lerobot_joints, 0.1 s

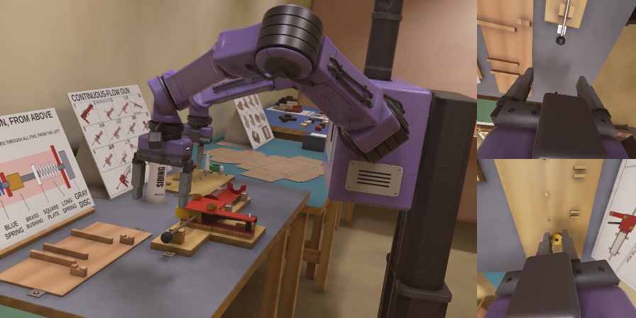R joints 119 68 40 84 -53 -81 -57, 506 -489 58, 0 0 -100, 100 -2 0, 23. L joints 135 44 40 114 -43 -78 -29, 460 210 145, -1 -1 -100, -98 19 0, 87. Torso joints 770. Base. Camera 228 1367 492, 7 -98 -21, -99 -10 12
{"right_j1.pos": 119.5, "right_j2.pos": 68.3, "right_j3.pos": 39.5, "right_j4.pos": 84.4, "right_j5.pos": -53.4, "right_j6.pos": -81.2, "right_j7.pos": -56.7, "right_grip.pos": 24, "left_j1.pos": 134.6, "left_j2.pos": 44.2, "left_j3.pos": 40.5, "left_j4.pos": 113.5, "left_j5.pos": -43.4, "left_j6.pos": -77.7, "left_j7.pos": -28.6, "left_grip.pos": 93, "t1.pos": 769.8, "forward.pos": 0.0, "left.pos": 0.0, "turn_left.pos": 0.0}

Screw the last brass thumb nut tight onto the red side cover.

{"right_j1.pos": 124.8, "right_j2.pos": 71.9, "right_j3.pos": 39.2, "right_j4.pos": 96.4, "right_j5.pos": -56.8, "right_j6.pos": -85.0, "right_j7.pos": -57.2, "right_grip.pos": 16, "left_j1.pos": 134.6, "left_j2.pos": 44.2, "left_j3.pos": 40.5, "left_j4.pos": 113.5, "left_j5.pos": -43.4, "left_j6.pos": -77.7, "left_j7.pos": -28.6, "left_grip.pos": 93, "t1.pos": 769.7, "forward.pos": 0.0, "left.pos": 0.0, "turn_left.pos": 0.0}
